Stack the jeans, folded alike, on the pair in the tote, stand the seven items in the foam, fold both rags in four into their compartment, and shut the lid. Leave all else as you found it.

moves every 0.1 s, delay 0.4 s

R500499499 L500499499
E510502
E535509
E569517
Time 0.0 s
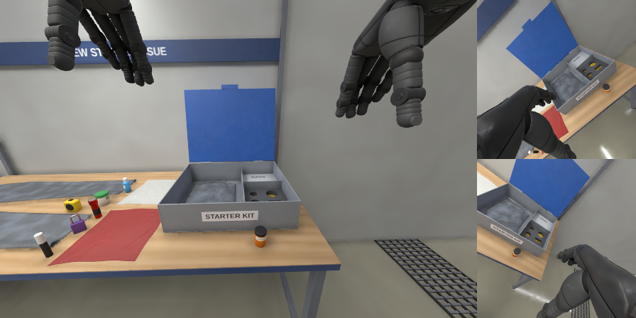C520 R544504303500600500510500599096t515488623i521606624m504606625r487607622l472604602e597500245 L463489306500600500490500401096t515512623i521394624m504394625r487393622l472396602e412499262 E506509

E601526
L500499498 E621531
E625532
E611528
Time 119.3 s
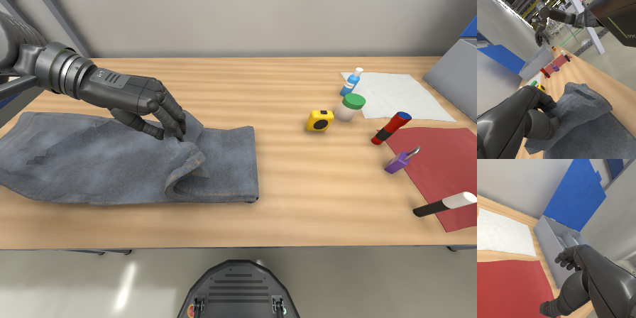C557 R634536291520595524561469573078t515500624i521593626m504593625r487593622l473592608e639549210 L468559301529596500404529501000t518451620i521436627m503443626r488448621l473447609e376546259 E500538

L487518499500499499500
L489515499500500499500m502515492
L491511499500500499500
L494508500500500499500
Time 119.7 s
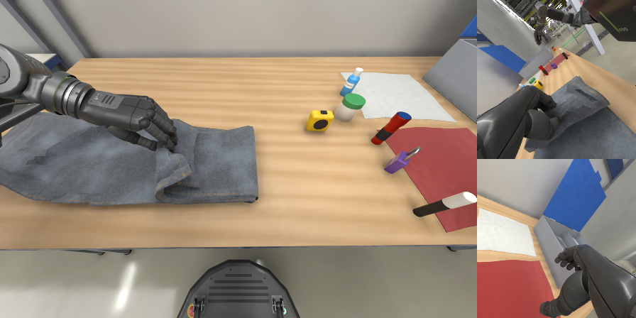C557 R634536291520595524561469573078t515500624i521593626m504593625r487593622l473592608e639549210 L462566301532595500405532501000t518451620i521436627m503443626r488448621l473447609e372550252 E500538

hold
hold
L499499499
hold
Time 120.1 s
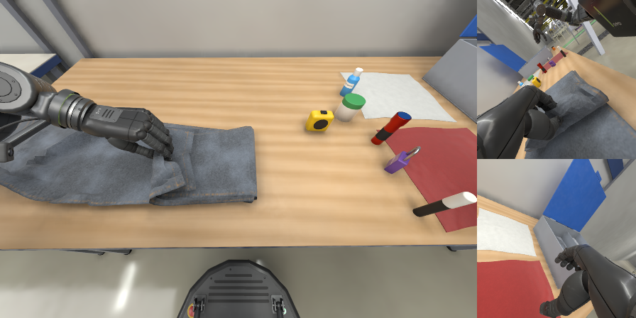C557 R634536291520595524561469573078t515500624i521593626m504593625r487593622l473592608e639549210 L458573301533594500406533501000t519451620i521436627m505442626r487448621l473447609e370552247 E500538

hold
Lt503467477i498532485m499514492
L499498499500500501500t500483490i499520492m499505496r500493501l498493501
L499498499500500502500t497512502i499501498m498491499r500487500l498485501
Lt496528504i499490499m499484500r500484500l499482500
L500498499500500501500t496531504i500488499m499484500r500483500
L500497499500500502500t497525502l501490499
Lt499509500i500496500m500497500
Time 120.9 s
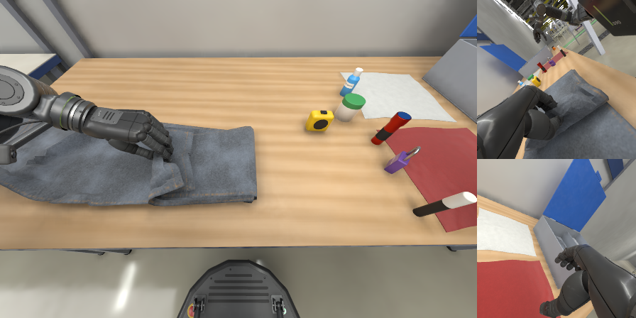C557 R634536291520595524561469573078t515500624i521593626m504593625r487593622l473592608e639549210 L457574301534594500406534500000t519451620i522436627m505442626r487447622l472445609e370553247 E500538

L499498499500500502500t500501500l501496500
Lt500497500
L499498498500500501500
L500498498500500501500
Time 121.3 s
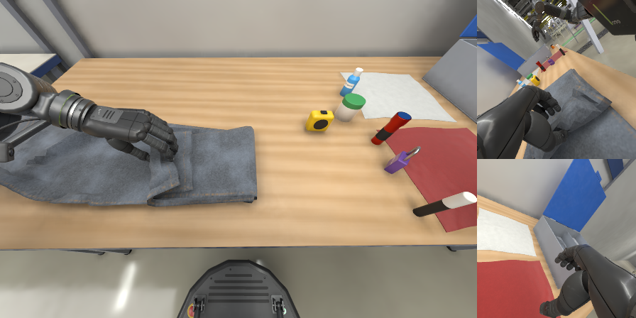C557 R634536291520595524561469573078t515500624i521593626m504593625r487593622l473592608e639549210 L457574301531595500405531500040t515481624i521426626m504425625r487427622l472427609e370552248 E500538

L500498499500500502500
hold
hold
hold
